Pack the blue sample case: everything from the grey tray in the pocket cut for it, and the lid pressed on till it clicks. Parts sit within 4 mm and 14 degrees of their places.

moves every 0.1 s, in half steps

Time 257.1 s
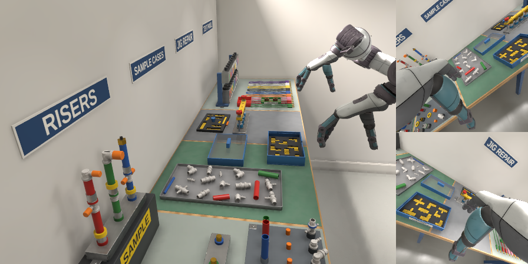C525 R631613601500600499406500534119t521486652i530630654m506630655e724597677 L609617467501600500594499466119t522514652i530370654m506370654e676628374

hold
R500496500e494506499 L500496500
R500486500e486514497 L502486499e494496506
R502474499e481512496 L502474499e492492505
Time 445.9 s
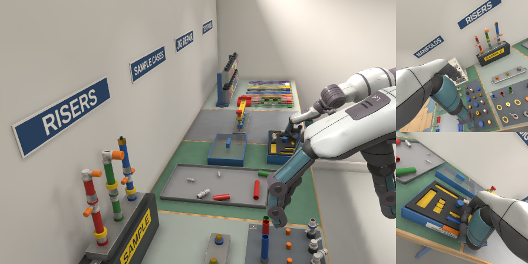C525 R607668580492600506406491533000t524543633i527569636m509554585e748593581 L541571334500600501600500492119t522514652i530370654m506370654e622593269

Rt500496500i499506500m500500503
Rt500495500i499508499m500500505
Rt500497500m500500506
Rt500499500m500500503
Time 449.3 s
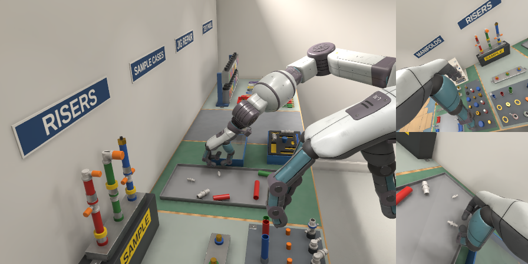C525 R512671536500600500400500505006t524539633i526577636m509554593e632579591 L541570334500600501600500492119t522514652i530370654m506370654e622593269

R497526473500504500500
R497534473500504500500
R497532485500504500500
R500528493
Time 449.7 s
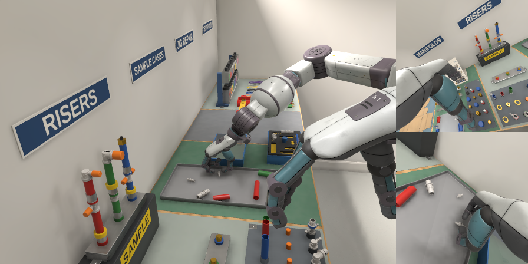C525 R511678532501600500400500508010t524536634i526580636m509554593e628582589 L541571334500600501600500492119t521514652i530370654m506370654e622594269

R501522497
R500512500
hold
hold
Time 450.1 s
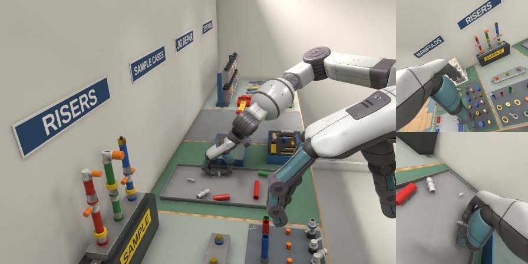C525 R511680531500600500400500508010t524536634i526580635m509554593e627583589 L541570334500600501600500492119t522514652i530370654m506370654e622593269

hold
Rt500505500i500497501
Rt500507500i500496501
Ri500496501
Ri500496501
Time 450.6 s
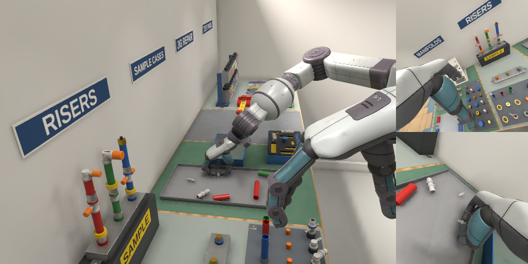C525 R511680531500600500400500508002t524542634i527576635m509554593e627583589 L541571334500600501600500492119t522514652i530370654m506370654e622594269

Rt500502500i500496501
Rt500502500i500496501
Rt501499499i500501500
Rt501501498i500499499m500500498
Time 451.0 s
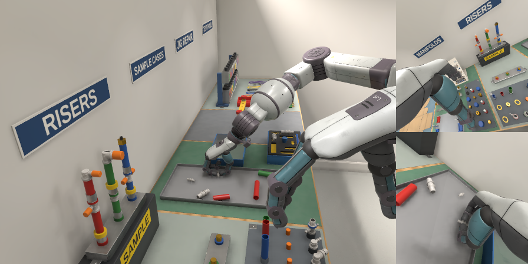C525 R511680531500600500400500508000t524543634i527572635m509554593e627583589 L541570334500600501600500492119t522514652i530370654m506370654e622594269

Rt501502498m500499496
Ri500497500
R501500502m500500496
R503494501m500500496
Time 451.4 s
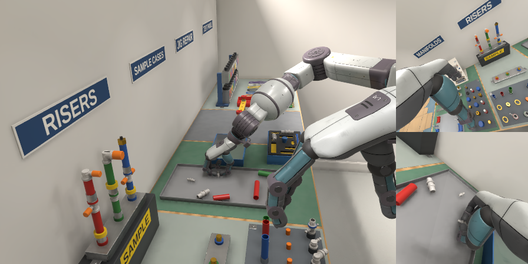C525 R511680531500600500400500508000t524543633i527572635m509553588e627583589 L541571334500600501600500492119t522514652i530370654m506370654e622594269

R501486502t500503499m500500496
R500478500i501497499m500500496
R500470500m500500497e504482502
R500460500m500501497
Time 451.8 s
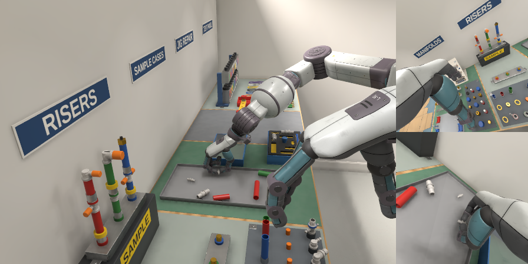C525 R511677531500600500400500508000t524544633i527572635m509554584e628581589 L541570334500600501600500492119t522514652i530370654m506370654e622594269

R501442502500508500500
R503426505500524500500
R524430523501538497500e520476509
R553446549501548497500t500502500i500498499m500500501e542482518
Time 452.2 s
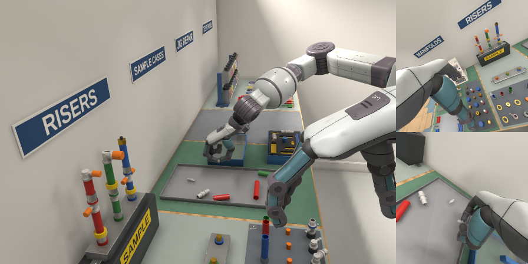C525 R513662533501600500403501523000t524544633i528571635m509555581e631577591 L541571334500600501600500492119t522514652i530370654m506370654e622594269

R574470571501554497500t500503500e562494526
R584488582501556497500i500497498e567502526
R586502582500556496500t501504499m500501499
R584502582498556497500
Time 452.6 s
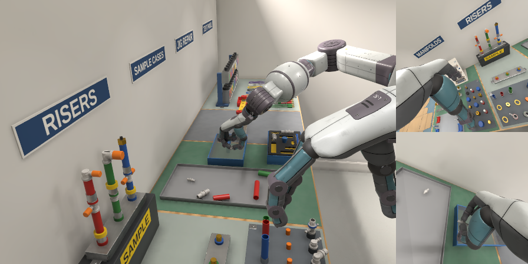C525 R530658549501600498419502559000t524544634i527571635m509555582e645577596 L541570334500600501600500492119t522514652i530370654m506370654e622593269

R585506581500556496500
R586504582500556496500
R588502581500556496500
R586502582500556496500
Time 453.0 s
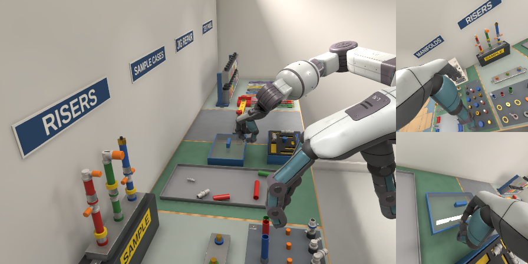C525 R549658566502600496450505586000t524544633i527571635m509556581e660580600 L541571334500600501600500492119t522514652i530370654m506370654e622593269

R586504582501556497500
R586504582499556498500
R586504582498556497500
R586504582498558497500
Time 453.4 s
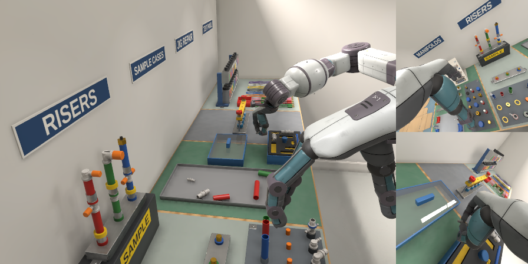C525 R567659583500600493488507599000t524544633i527571635m509556581e675582602 L541571334500600501600500492119t522514652i530370654m506370654e622593269

R585504581499556498500
R580502577499552498500
R571504566498542497500e553510497
R556504554499526498500e547512496
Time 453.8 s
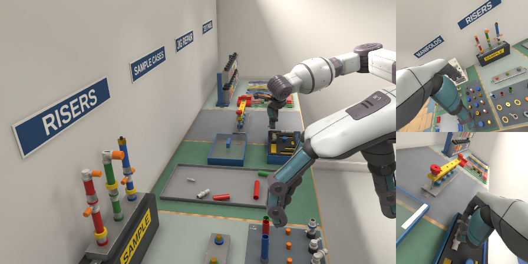C525 R584659598498600491525509597000t524544633i527571635m509556581e688584602 L541570334500600501600500492119t522514652i530370654m506370654e622593269

R537502535501512497500e533510495
R515498516502504499500
R505502504
R500502500
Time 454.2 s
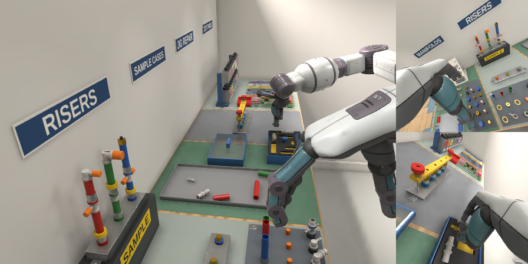C525 R589659603498600492530509595000t524544633i527571635m509556581e693585601 L541570334500600501600500492119t522514652i530370654m506370654e622594269

hold
hold
R501516497
R502530492
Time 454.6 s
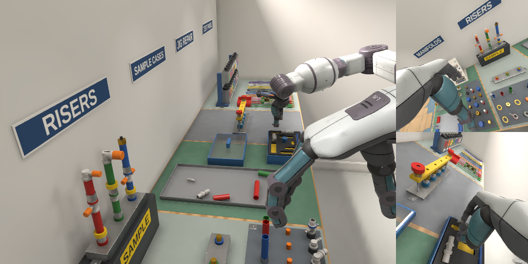C525 R589660603498600492530508595000t524544633i527571635m509556581e692585601 L541570334500600501600500492119t522514652i530370654m506370654e622594269

R502534492
R500530496500502500500
R499524498
R500518500
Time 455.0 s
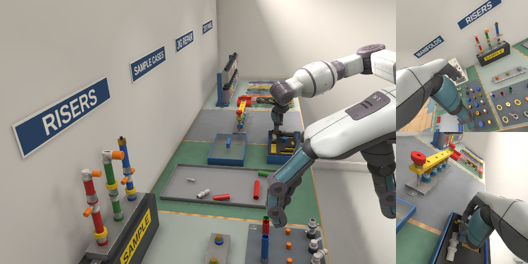C525 R588667602498600492531508595000t524544633i527571635m509556581e690585602 L541571334500600501600500492119t522514652i530370654m506370654e622594269

hold
R502502499
hold
R500500500
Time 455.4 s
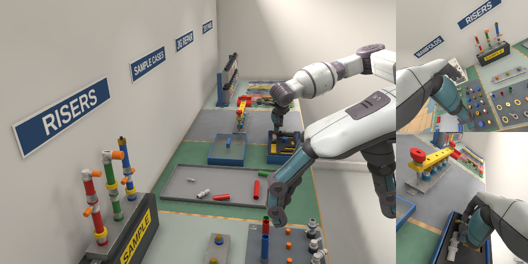C525 R589668601498600492531508595000t524544633i527571635m509556581e690585602 L541570334500600501600500492119t522514652i530370654m506370654e622594269

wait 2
Rt500502499i500498499
Rt499500500i500499500
Rt500499500i500501500
hold
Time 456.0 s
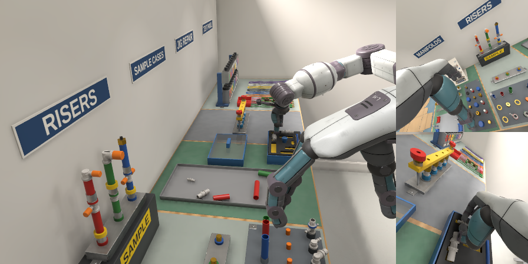C525 R589668602498600492531508595000t523543634i527572635m509556581e690585602 L541570334500600501600500492119t522514652i530370654m506370654e622594269

Rt501499500i500501500
Rt501498500i500502500
Rt500494500i499505500m500500501
Ri499506500m500499506
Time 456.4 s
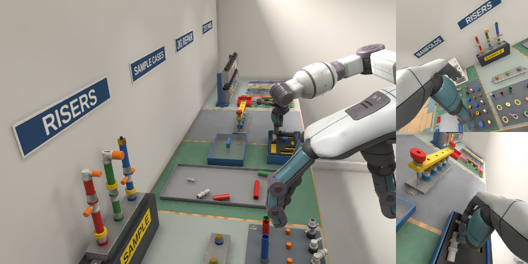C525 R589668602498600492531508595004t524540634i527575635m509556581e690585602 L541571334500600501600500492119t522514652i530370654m506370654e622594269

Rt500497500m500500507
Rt500498500m500500507
Rm500500506
Rm500499504
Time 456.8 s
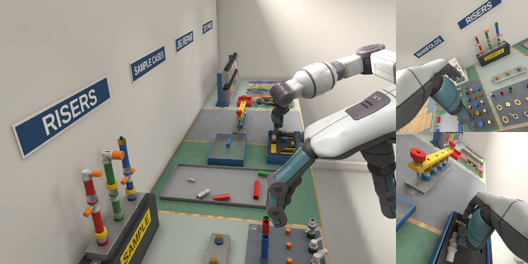C525 R589668602498600492531508595010t524537633i526579635m509555590e690585602 L541570334500600501600500492119t522514652i530370654m506370654e622594269

R500488500
R501466502m500500501
R486454493500492500500
R461458473500480500500t500501500
